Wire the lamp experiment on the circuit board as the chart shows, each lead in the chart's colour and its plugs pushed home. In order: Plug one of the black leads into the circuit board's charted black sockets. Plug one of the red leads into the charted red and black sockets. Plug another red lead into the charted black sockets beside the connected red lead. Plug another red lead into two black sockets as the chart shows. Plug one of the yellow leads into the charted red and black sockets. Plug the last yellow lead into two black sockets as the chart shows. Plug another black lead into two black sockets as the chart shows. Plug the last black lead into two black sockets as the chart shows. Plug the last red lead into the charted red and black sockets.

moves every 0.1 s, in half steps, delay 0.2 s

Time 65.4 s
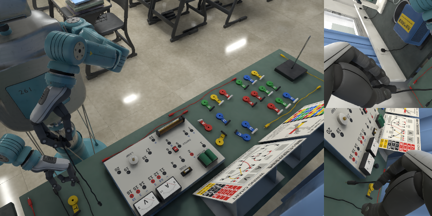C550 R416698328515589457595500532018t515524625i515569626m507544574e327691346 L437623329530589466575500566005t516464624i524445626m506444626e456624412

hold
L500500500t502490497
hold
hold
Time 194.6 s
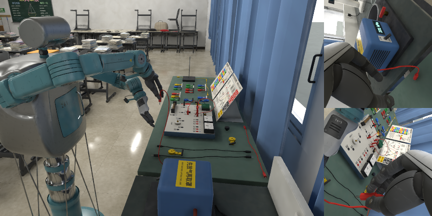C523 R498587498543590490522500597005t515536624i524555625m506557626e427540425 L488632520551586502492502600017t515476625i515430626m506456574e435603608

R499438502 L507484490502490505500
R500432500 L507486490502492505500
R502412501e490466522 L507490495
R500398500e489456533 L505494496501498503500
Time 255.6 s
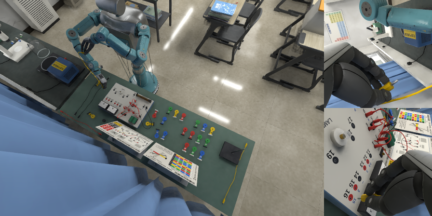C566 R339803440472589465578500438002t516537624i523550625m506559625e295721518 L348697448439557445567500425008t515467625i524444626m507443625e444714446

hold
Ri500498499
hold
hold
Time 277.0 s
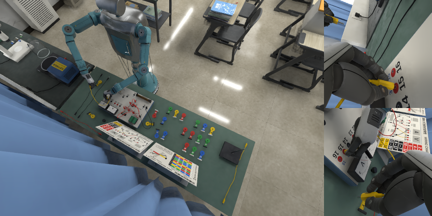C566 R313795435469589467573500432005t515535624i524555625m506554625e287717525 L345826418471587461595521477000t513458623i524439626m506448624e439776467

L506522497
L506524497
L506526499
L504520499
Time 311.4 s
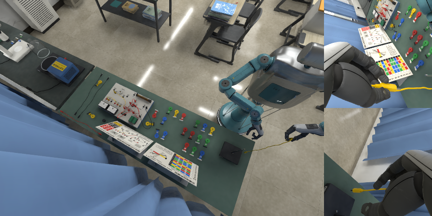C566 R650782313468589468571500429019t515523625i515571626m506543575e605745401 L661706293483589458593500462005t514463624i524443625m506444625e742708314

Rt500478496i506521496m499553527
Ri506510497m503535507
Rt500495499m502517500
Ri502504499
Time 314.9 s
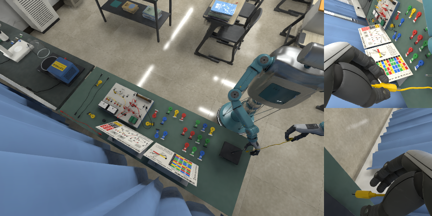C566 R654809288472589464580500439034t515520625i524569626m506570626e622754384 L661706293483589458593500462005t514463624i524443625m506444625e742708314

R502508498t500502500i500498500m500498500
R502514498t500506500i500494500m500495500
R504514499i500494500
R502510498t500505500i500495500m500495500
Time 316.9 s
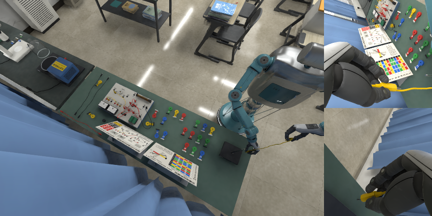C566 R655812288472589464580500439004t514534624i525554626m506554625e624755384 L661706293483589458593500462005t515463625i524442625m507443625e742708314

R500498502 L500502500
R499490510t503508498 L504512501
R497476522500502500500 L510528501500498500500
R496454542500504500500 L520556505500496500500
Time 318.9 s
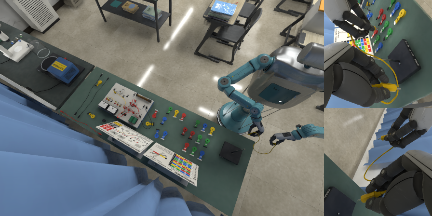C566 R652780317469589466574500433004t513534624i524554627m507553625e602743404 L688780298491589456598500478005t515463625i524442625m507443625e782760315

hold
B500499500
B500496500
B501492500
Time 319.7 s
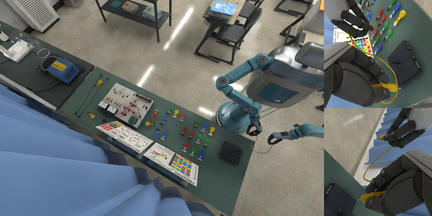C566 R648780319469589466574500433004t513535625i524554627m507554625e599743405 L684780300491589456598500478005t515463625i524442625m507443625e779760317

B503472500
B503468500
B503465500
B504461500
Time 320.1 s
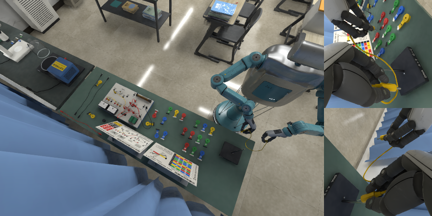C566 R637780323469589466574500433004t513535625i524554627m507554625e590743409 L674780304491589456598500478005t515463625i524442625m507443625e769760321

B504458500
B504455500
B505451500
B506448500
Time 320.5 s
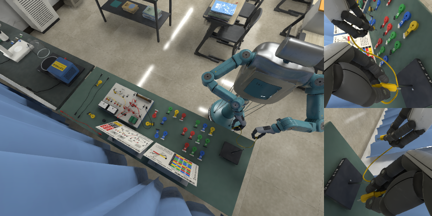C566 R620780330469589466574500433004t513535625i524554627m507554625e573743415 L657780311491589456598500478005t515463625i524442625m507443625e753760327

B506446500
B505443500
B505441500
R500500502 B506438500
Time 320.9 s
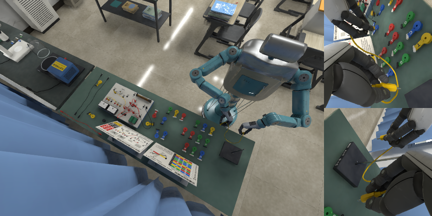C566 R598780338469589466574500433004t513535625i524554627m507554625e552743424 L634780319491589456598500478005t515463625i524442625m507443625e732760336

B507436500
B507434500
B506433500
B506432500
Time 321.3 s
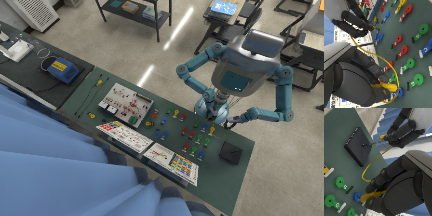C566 R571780349469589466574500433004t513535625i524554627m507554625e526743434 L608780330491589456598500478005t515463625i524442625m507443625e706760346

B507430500
L500500500500500502500 B507429501
B507428501
L500500500 B507428500
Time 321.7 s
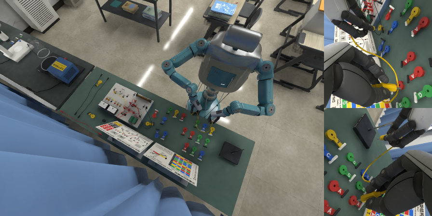C566 R543780361469589466574500433004t513535625i524554627m507554625e497743446 L579780342490589456598500478005t515463625i524442625m507443625e677760358

B507428500
B507427500
B508427500
B507428500
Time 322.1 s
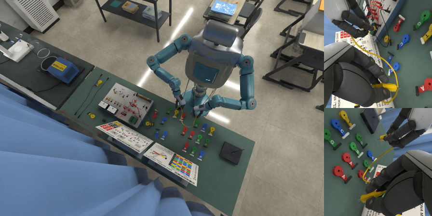C566 R512780373470589466574500433004t513535625i524554627m507554625e467743458 L548780354490589456598500479005t515463625i524442625m507443625e647761370

B507429500
B507429500
B507430500
B507432500
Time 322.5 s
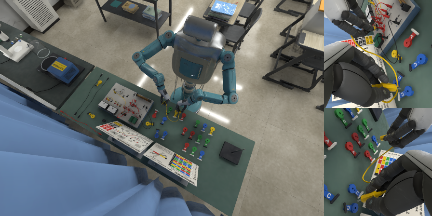C566 R482780385470589466574500433004t513535625i524554627m507554625e436743470 L518780366490589456598500479005t515463625i524442625m507443625e616761382

B506433500
B506435500
B506437500
B506439500
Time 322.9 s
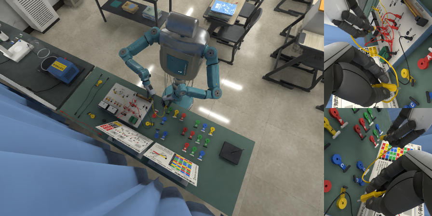C566 R453780396470589466574500433004t513535625i524554627m507554625e407743481 L489780377490589456598500479005t515463625i524442625m507443625e587761394

B506441500
B506444500
B505447500
B505449500
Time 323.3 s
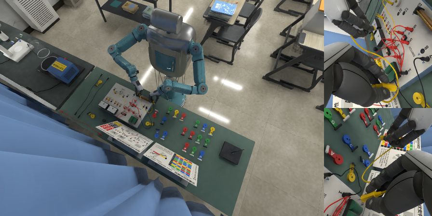C566 R427780406470589466574500433004t513535625i524554627m507554625e381743492 L463780388490589456598500479005t515463625i524442625m507443625e561761404

B505452500
B504456500
B504459500
B504462500
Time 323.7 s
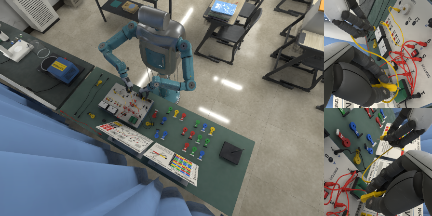C566 R406780415470589466574500433004t513535625i524554627m507554625e359743500 L442780396490589456598500479005t515463625i524442625m507443625e539761413

B503466500
B503470500
B503473500
Lt502490497m499504498 B502477500
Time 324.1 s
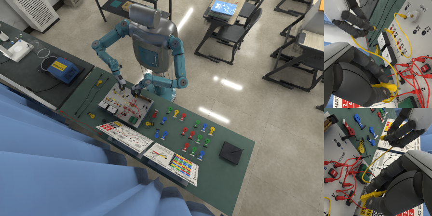C566 R391780421470589466574500433004t513535625i524554627m507554625e343743506 L427780402490589456598500479005t515463625i524442625m507443625e523761419

B502481500
B502485500
B501489500
B500493500
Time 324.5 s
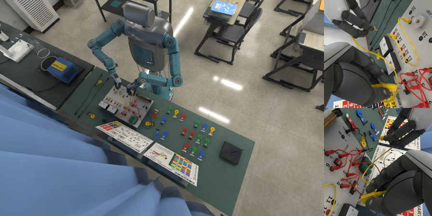C566 R382780425470589466574500433004t513535625i524554627m507554625e333743510 L418780406490589456598500479005t515463625i524442625m506444625e513761423

hold
hold
hold
hold
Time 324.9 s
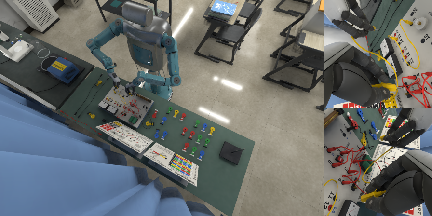C566 R379780426470589466574500433004t513535625i524554627m507554625e330743512 L416780407490589456598500479005t515463625i524442625m506444625e510761424

hold
R489504507 L487508508500498500500
R478512513 L474520517502496502500
R456522526 L448538529504492503500
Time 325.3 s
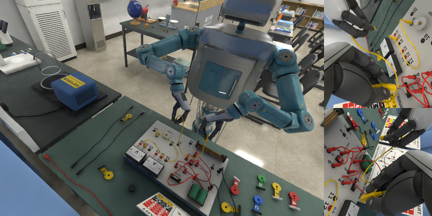C543 R527634378467589469569500427004t513535625i524554627m507554625e485597468 L562634356486589457596500471005t515463625i524442625m506444625e658615366

R440530541 L429554548506490504500
R423538552 L417562560508488504500
R419542558 L413566561508486504500
R423540554 L415570562506488506500
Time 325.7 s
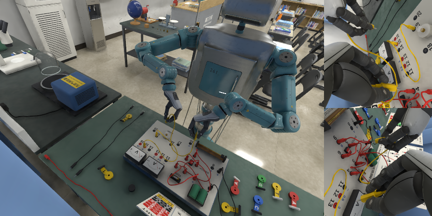C543 R517640385467589469569500427004t513535625i524554627m507554625e482598478 L550644365487590459597503477005t515463625i524442625m506444625e649620370

R431534546 L421570558506488506500
R450524533 L442568543504490504500
R469514520 L462566528502494502500
R487508509 L481564513502498502500
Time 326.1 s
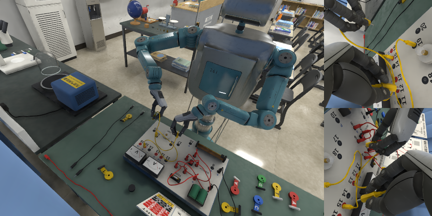C543 R501648396467589469569500427004t513535625i524554627m507554625e480596494 L532659377488592463599507487005t515463625i524442625m506444625e633629381

L494556504
L502542500
L502524500
L500512500
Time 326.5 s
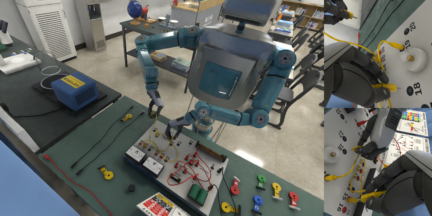C543 R498649398467589469569500427004t513535625i524554627m507554625e480596498 L529672380488592463599508488005t515463625i524442625m506444625e630633388

hold
Lt502489496i499505498m500504498
hold
L500500500
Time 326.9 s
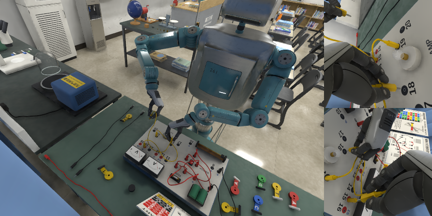C543 R498649398467589469569500427004t513535625i524554627m507554625e480596498 L529674380488592463599508488005t515463625i524442625m506444625e630634389

L500506498498500502500
L502512498496500502500
L502514500
L500510500
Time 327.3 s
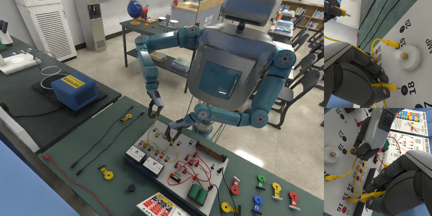C543 R498649398467589469569500427004t513535625i524554627m507554625e480596498 L529675379487592462599509488004t515462624i524442625m506444625e630634389

L500508500
L500508500
L500506500
L500504502
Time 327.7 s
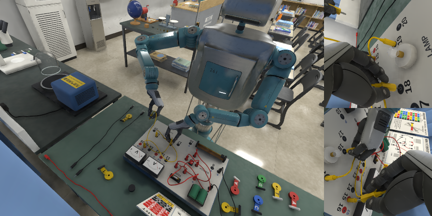C543 R498649398467589469569500427004t513535625i524554627m507554625e480596498 L529677379487591462599509488004t515462624i524442625m506444625e631635390

hold
hold
hold
L502508498t502484494i498509497m500507497
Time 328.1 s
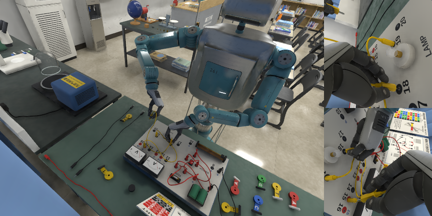C543 R499649398467589469569500427004t513535625i524554627m507554625e480596498 L529677380487591462599509488004t515462624i524442625m506444625e631635390

L502514498t503479492i498512497m500509496
L504514500i498512496
L504514500t503479492m499509496
L502514498
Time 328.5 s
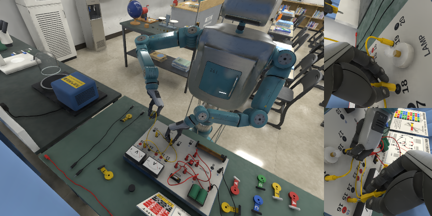C543 R499649398467589469569500427004t513535625i524554627m507554625e480596498 L529679380487591462599509488003t515461624i525442626m506444625e631635390

L504516496
L504518496
L506522496
L506524496
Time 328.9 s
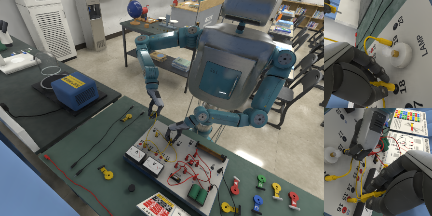C543 R499649398467589469569500427004t513535625i524554627m507554625e480596498 L529679380486591462599510488000t513459623i525442626m505445624e631636391

L506526496
L506530496
L508530496
L508530496
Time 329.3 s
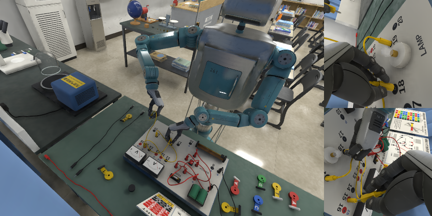C543 R499649398467589469569500427004t513535625i524554627m507554625e480596498 L529680380485591462599511488000t511458623i525442625m505445624e632636391

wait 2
L506524496
L508520496
hold
L506524496
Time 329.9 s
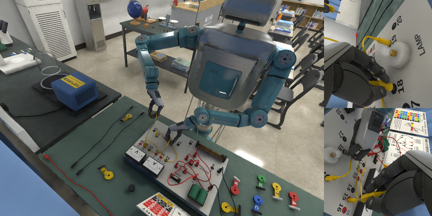C543 R499649398467589469569500427004t513535625i524554627m507554625e480596498 L529680380485591462599511488000t511457623i526442625m505445624e632636391

L506526496
hold
L506528496
hold
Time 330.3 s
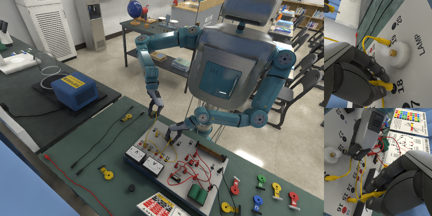C543 R499649398467589469569500427004t513535625i524554627m507554625e480596498 L529680380485591462599511488000t511457623i526442625m505445624e632636391

hold
L508522496
L508520496
L508522496
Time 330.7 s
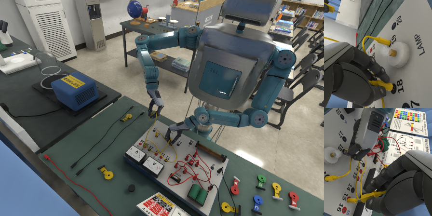C543 R499649398467589469569500427004t513535625i524554627m507554625e480596498 L529680380485591462599511488000t510457623i526442625m505445624e632636391

L508524496
L508526496
L508528496
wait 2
L504516498500500498500t506486494i496510496m500507496
L502506500500500500500t505497498i497504498m501500498
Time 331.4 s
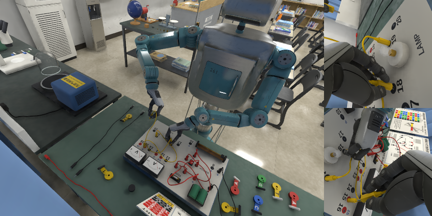C543 R499649398467589469569500427004t513535625i524554627m507554625e480596498 L530680380485591462599511488000t511457622i526442625m505445624e632637391

L500502500t505509501i499497499m501493500
L498500500t504513502i500495500m502491501
L498498502t504514502i499495500m501490502
R500500500 L500496502m501493501
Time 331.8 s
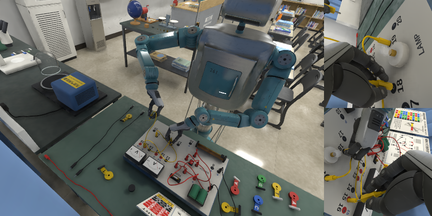C543 R499649398467589469569500427004t513535625i524554627m507554625e480596498 L530680380485591462599512488005t514461623i525439625m505443624e633637391

Lt500503500i499499500m500498500
hold
Lt499499500
Lm500501500
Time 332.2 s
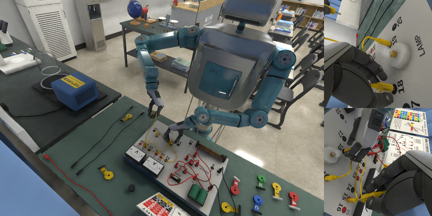C543 R499649398467589469569500427004t513535625i524554627m507554625e480596498 L530680380485591462599511488021t515471624i524436625m506435625e632637391

L500498500
L496494500496500494500
L494488500493500490500
L492484500491500485500
L492484500491498485500
L496490500494498492500
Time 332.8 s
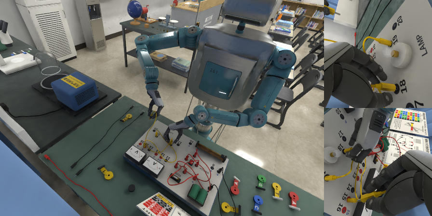C543 R499649398467589469569500427004t513535625i524554627m507554625e480596498 L529678380488591459599507487020t515471624i524436625m506435625e630636391

hold
L500500500
hold
L500502500t500498500i500502500m500502500
